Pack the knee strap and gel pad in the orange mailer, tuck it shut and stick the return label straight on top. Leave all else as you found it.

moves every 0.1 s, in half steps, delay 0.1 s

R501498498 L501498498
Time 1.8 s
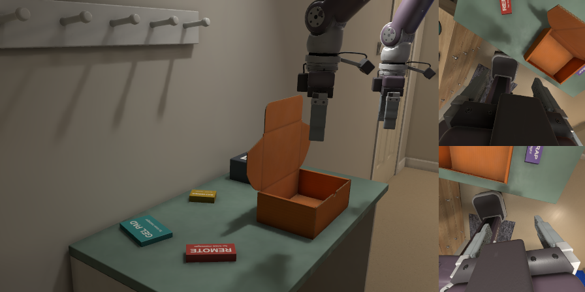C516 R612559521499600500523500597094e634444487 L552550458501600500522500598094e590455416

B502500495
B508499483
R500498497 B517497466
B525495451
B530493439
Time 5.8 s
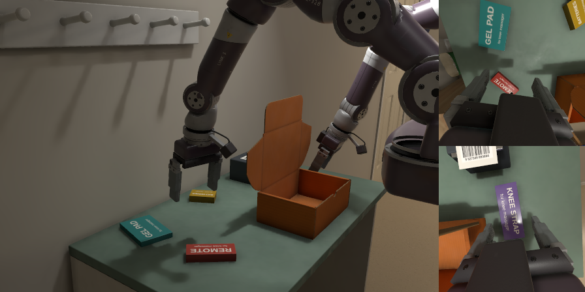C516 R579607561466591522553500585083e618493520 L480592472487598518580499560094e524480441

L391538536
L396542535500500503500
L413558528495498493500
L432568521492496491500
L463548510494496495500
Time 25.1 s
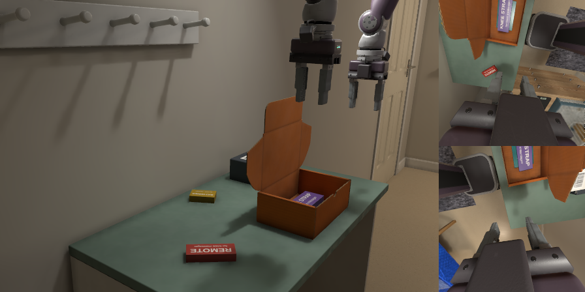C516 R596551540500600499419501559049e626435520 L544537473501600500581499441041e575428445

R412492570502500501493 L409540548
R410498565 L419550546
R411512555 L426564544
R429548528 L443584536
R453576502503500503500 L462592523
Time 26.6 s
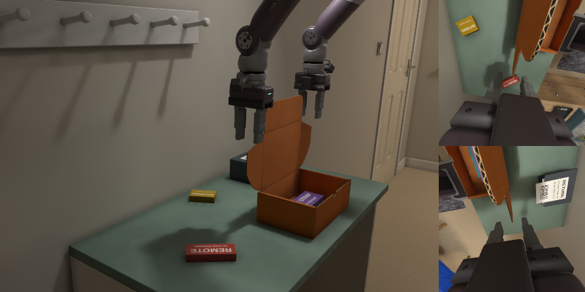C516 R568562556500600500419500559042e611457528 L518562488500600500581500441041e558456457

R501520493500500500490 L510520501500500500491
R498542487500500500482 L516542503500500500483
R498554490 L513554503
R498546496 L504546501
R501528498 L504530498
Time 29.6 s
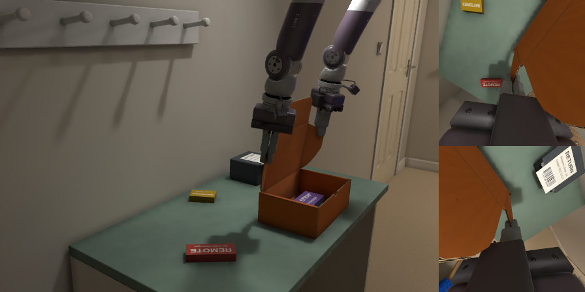C516 R575574547487599509458487590002e613456524 L530574484488599510598513488006e560455458

R517506477497536513500 L526504491513464503500
R514506478497534513500 L526506494513464503500
R511506478498536514500 L525506495514464502500
R508506478497536513500e508504488 L523504498514464499500e503502505
R505504478494538510500 L521502500513464498500e506502505
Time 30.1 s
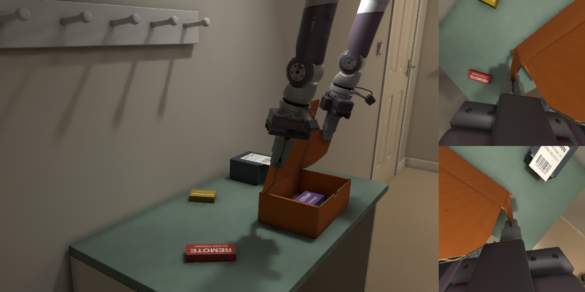C516 R579576542478597513489484598002e614455522 L536576482480597517597516520006e562454459

R501502477492540509500 L521502503511460493500
R498500477491540508500 L520502504509460492500
R494500479492540506500 L517500504508460491500
R491500479492540506500 L516500506508460491500
R490500481492538506500 L515498507509460492500
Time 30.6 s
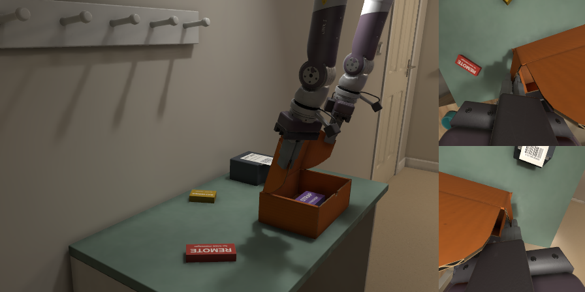C516 R579577537478596515524490597002e612455519 L540577484478596517585510552006e565454461

R491500482492538506500 L516498509508462494500
R491500482492538509500 L515498510508462494500
R490500484495538509500 L514498512510462495500
R491502482497538510500 L515500510511462496500
R493506484498536514500 L516502509513466500500
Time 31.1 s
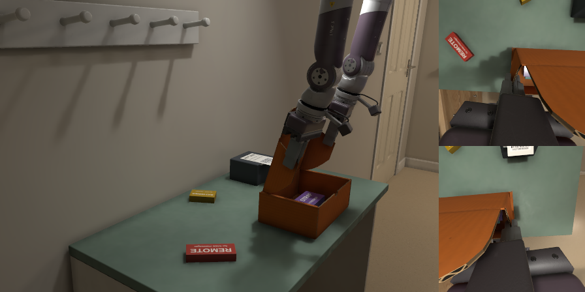C516 R577577533478596517555498583002e610455515 L544578486476596517562502578006e568455464

R503514481506526521500 L521512503519474508500
R511522481514518527500 L525518495524482518500
R518530481518510531500 L528524489526492525500
R520534483519504530500 L526528488524498528500
R519538484521500528500 L522532487522502529500
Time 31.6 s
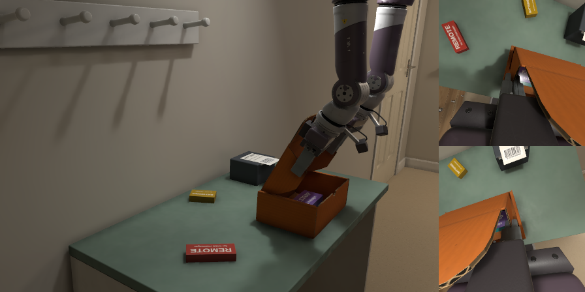C516 R580583529457585531566506575002e614465507 L549584485458585530550495586006e571465470

R517538486522500527500 L518532489522502532500
R516540490523498525500 L516532490521504534500
R516538493523496522500 L515530489517506533500
R512524495515498513500 L511518491510506522500
Re523522483
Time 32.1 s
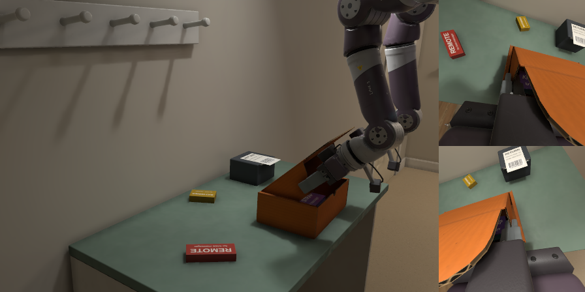C516 R583591526438565544562506578002e612484502 L552592482439566543554495584006e576488476

hold
Re515500492
hold
hold
R502502501503500497526
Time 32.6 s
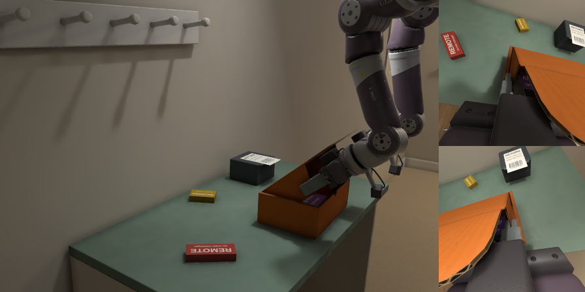C516 R583591526438565544562506578002e615484502 L552592482439566544555495584006e576489476

hold
hold
hold
R505494497
R523478483
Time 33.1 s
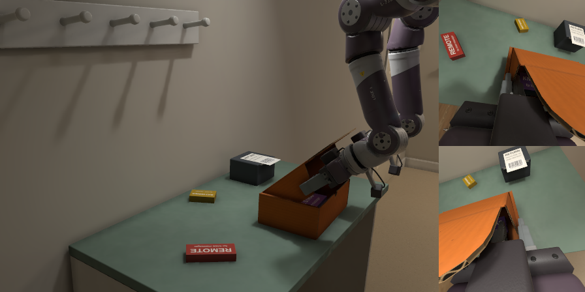C516 R584591526439566545562505578028e614484501 L552592482439566544555495583006e576489476

R540462468499500502500
R544458464493490505500
R539464470489480509500
R537468503499468517500
R534470534513460524503
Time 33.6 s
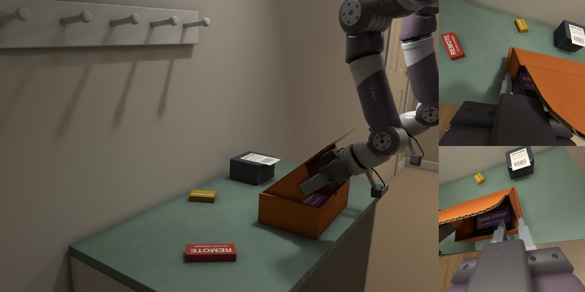C516 R593582521430563534551511585028e621478506 L552592482439566544555495583006e576489476

R522470542522452529500
R511468533525450532500
R502468523528448535500
R500470516528448535504
R498474514528448535500
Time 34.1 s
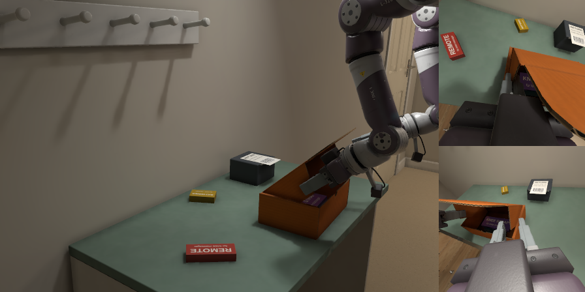C516 R595575529407536509509498600035e644486534 L552592482439566544555495583006e576489476

R497474513528446532505
R497474513528446532500
R498476512528448532504
R504480508528448532500
R506484502528448529500
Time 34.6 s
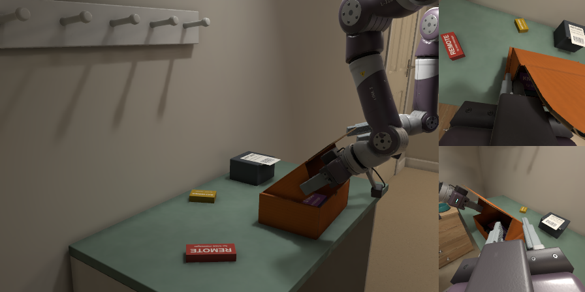C516 R594569532406511469467470590044e652494543 L552591482439566544555495583006e576489476

R507488498528450529500
R505490497528450532500
R504490493527448530500
R500492487527448530500
R492492475527452530500
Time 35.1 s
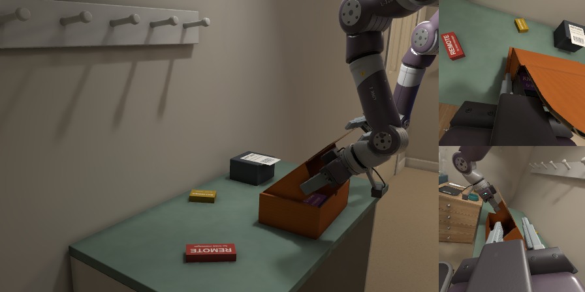C516 R595567531428500430445439557044e647503547 L552591482439566544555495583006e576489476

R484494463524456528493
R478496458515472516500
R477496459506490505488
R479496463
R480498468500502500470
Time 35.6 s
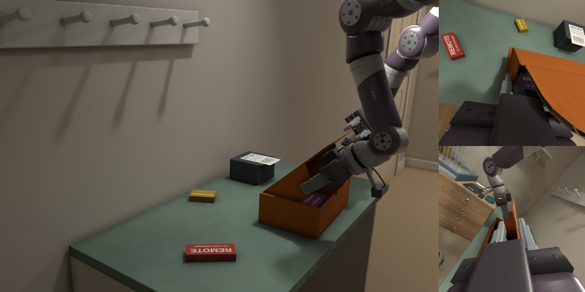C516 R590566521445500417444426537030e639504544 L552591482439566544555496583006e576489476

R487500478
hold
R500502494
hold
hold
L500496500500500500522
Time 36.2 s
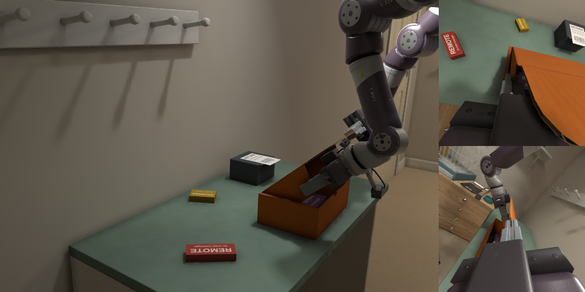C516 R589565519444500417445425537002e637503543 L552592482439566544555495584006e576489476

hold
hold
R500500497498498499500 L501498498
L512488489
L532468475
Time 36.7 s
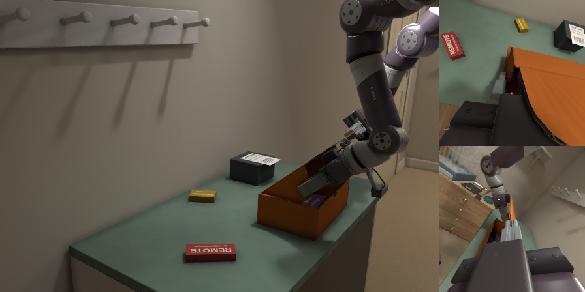C516 R588566519444500417444426537002e637503542 L553591482439566544555495584028e577488476

R501500496 L546458468504506498500
L547460472512516495500
L524466460514520493500
L482468435505518497500
L444466424497520503504
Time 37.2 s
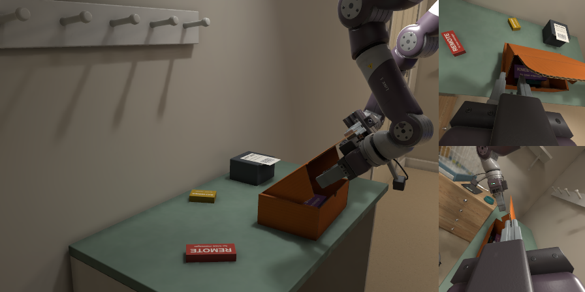C516 R589566519444500417444426537002e637504542 L559581472447565553564489576028e567485466

L424460432495528509500
L416456466490542515503
L414458508486552520500
L423464550483556520500
L437474580483554520500
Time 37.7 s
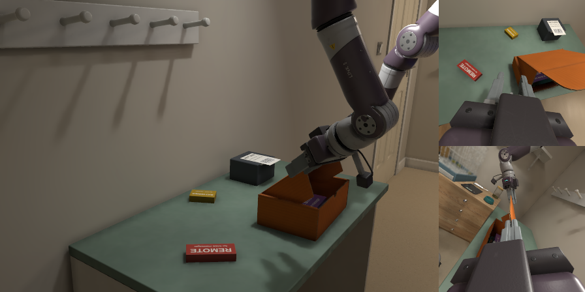C516 R588566519444500417444426537002e637504542 L539572468461566564588505548035e547467435

R504500498505500507500 L451484598484550518503
R505502494513500519500 L466494605484546515500
R508506491518500528500 L476498608486542514500
R508510491522500532500 L485502610487540515500
R509512492522498532500 L495508608488538514500
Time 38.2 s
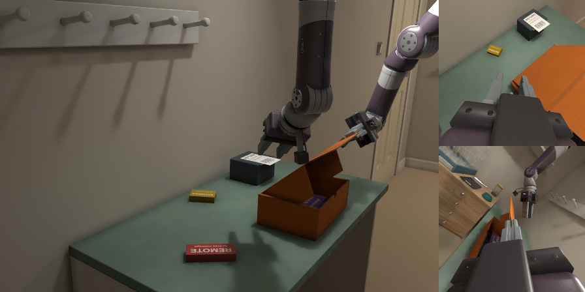C516 R589567517444500417458414529002e638505541 L530571496478570568597523507038e553462449

R507512495524498534500 L502514609488536514500
R504514495524500534500 L510522608488536514500
R503514497524502534500 L519528608490534512500
R503514497524502534500 L528532603491532511503
R503514497524500534500 L536536599491530511500
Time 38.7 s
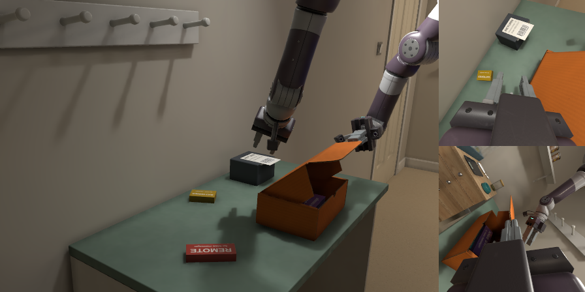C516 R590571517444500417486401510002e639509540 L532577525491576565591533474038e559471465

R501516498522500532500 L543542594491528511500
R500516500522500532500 L546548591492528509500
R498516499524500534500 L548554586494526508500
R497514500524500534500 L550564577494522508500
R497514500522500532500 L548564549495514506500
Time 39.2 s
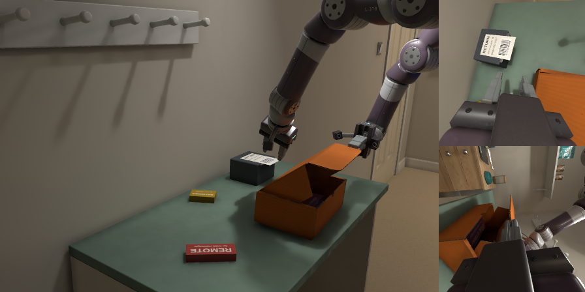C516 R590575517445500417515402490002e640514539 L544591549500580560579537451041e569491477

R494514500522500532500 L541556511500506503500
R494514500524500534500 L533542486
R493512502524500534500 L527530478
R493510502527506523510e500492503 L521518481500500500500e506508502
R495508503533516504507
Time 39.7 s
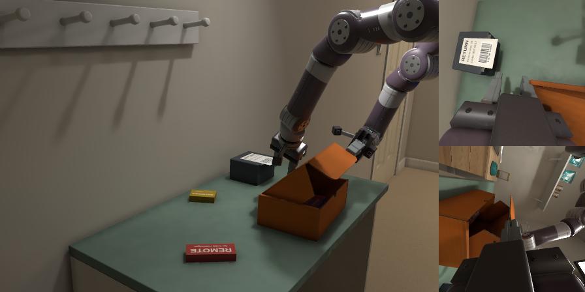C516 R589579518444501417541413471002e640518538 L551600549500580560577538449040e572498479

R496508505539524488511 L511506491
R499508504538526483500
R500504503538526480504
R500502503537528479500e507410477 Le499506502
R500502503535528477504e498412480 Le500502500
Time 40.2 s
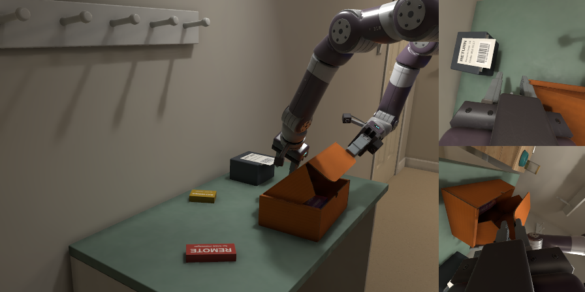C516 R588581519430535438519425437018e643496534 L552600549501580560577538448040e572498479

R502502504534528479500e494418479 Le502504501
R503502505531524482513e491434479 Le502506501
R504506508526518488500
R501510511520512496515e492484494
R497512516515506505500e495508506 L503504497502500501500
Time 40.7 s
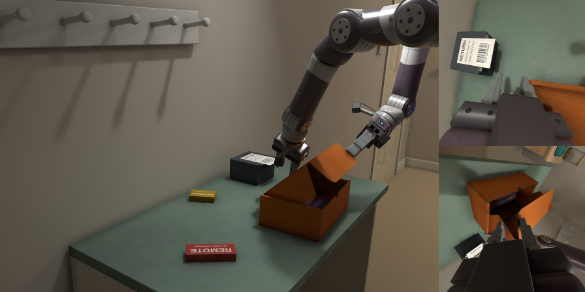C516 R589582522426556463497443418051e642483530 L552600548501580560577538448040e572498479

R492518519508500515514e501536517 L504502498503500505500
R486524522503492524500e502560528 L504500498508500509500
R484526518499486528510 L503500500511500512500
R483524517497482529500 L501500498511500515500
R481522516498482527504 L503500497511500515500
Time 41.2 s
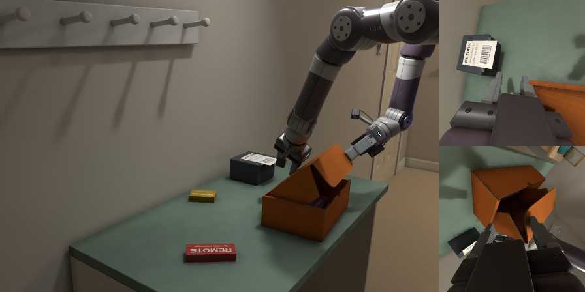C516 R586588526419540457517445418076e642498536 L552599549494576565573547451040e573496480

R481522513501486524500 L503500497510498516500
R481520510506492524500 L501500496511498518500
R485518508515498526500 L501500496511500518500
R489518507516502521500 L501500496513500516500
R496518502511502515500 L504500495513500516500
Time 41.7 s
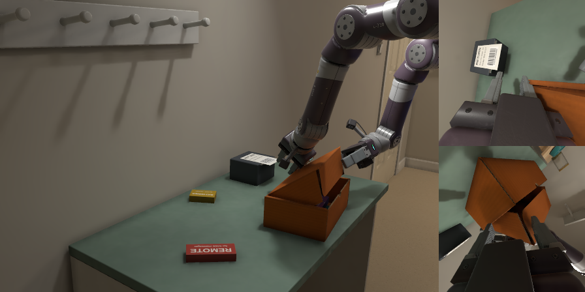C516 R582593528416524451536457417081e643514537 L552598549483568572565562456040e575496481

R501520498506502508500 L504500495511500518500
R503518497506504505500 L504502495511498518500
R504514495 L504502495513498516500
R506506492 L504502495513500516500
R511502491 L505502494514500514500
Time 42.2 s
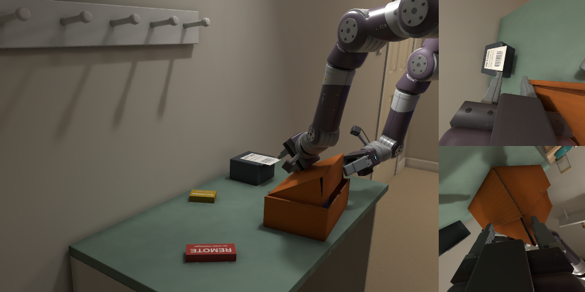C516 R584597528414521453537462415080e644519536 L552596549474558577554575462040e578498482

R513500488 L505502494514498514500
R514498486 L505504494514498514500
R513496488 L505504494514498514500
R511498491 L504504493512498510500
hold
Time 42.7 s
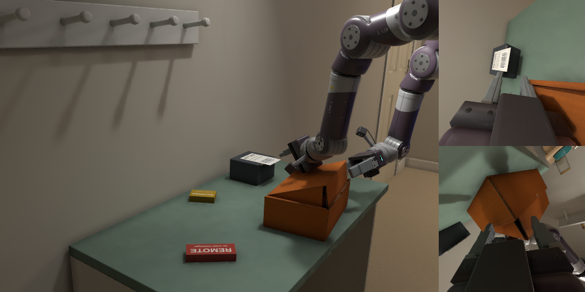C516 R587597525414522454536462415080e646518536 L553595548467548581544584469040e580502482

R501498496
hold
hold
R515494523 L500486497
R528492547497502500490 L500466494501500498484
R532492558486512498500 L508456475495496490500
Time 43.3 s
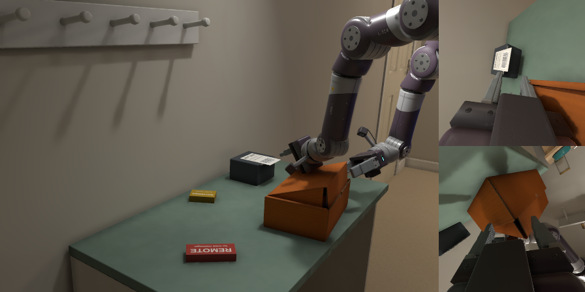C516 R589596528414522454536462415079e649518538 L553594548467548581544584469041e580498482

R525492550471526497488 L522464443486492480485
R506492536463536494500 L532476419479490472500
R483496523458540493489 L535486406476490469495
R461500522456542494500 L536490405476490469500
R446504530454544495491 L537490408476490469500
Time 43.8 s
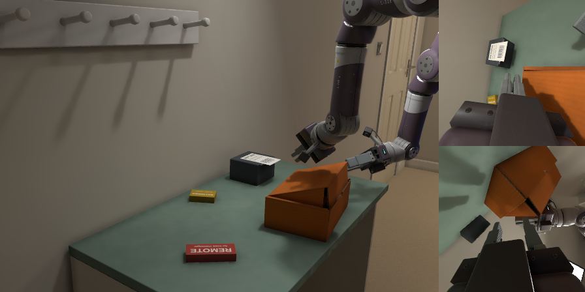C516 R590595539405514472513437424047e651520540 L559587530473566570562568460008e578479481

R430508543456544494500 L537486408475492471500
R416512552456544494495 L538482409476492472493
R414512555456544494500 L538488412476490472500
R419512552456544494497 L536498418476490472500
R431508547456544494500 L528514442484494481500
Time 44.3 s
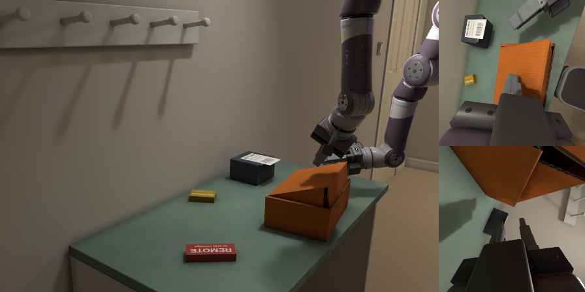C516 R571598552401514503486411456030e638523535 L569584508486584552579541455000e576465475

R446508538454546492500 L522530471
R461506530455546491500 L516540487
R468506525457544492500 L516542490
R460510526458540493500 L513538490
R454516526463536494497 L509532492
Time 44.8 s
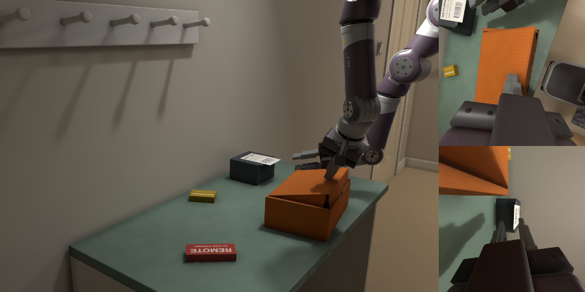C516 R559601562409527531472404503030e626519529 L573592502490587548582535455000e576474478

R467510517477522496497 L507526495
R489502504491510498500 L504522495
L504518495
L504516495
L504510495
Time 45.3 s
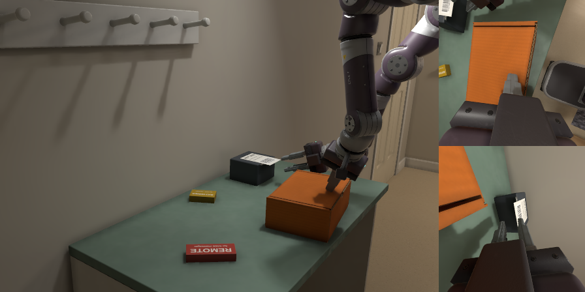C516 R553603565414534539472406520027e622518527 L574599501490587548582535455000e576480478

hold
hold
R485496505 L503484497
R470494514 L497464497
R466494518 L470450493
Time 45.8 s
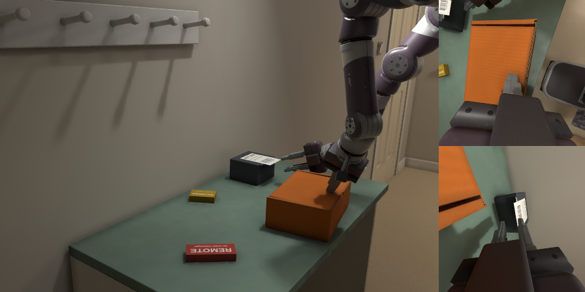C516 R551603566414533539472406520027e621519527 L574597501490587548582535455000e576477478

R470494517501500498497 L439452485
R474496515 L412468477
R476496513500500500490 L394486473501498498500
R485492508 L387494472
R496486502 L396496472
